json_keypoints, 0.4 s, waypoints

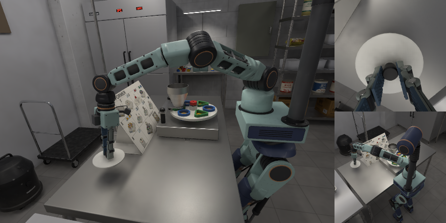R 641 311 92, 9 12 -99, -81 59 0, 26. Base. Camera 257 839 502, 22 -90 -38, -98 -21 -6
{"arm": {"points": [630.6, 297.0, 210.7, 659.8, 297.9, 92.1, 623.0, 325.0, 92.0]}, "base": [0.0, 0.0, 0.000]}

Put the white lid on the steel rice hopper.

{"arm": {"points": [525.1, 262.2, 260.0, 540.8, 272.9, 141.1, 523.1, 282.2, 141.2]}, "base": [-0.1, -0.2, 0.000]}
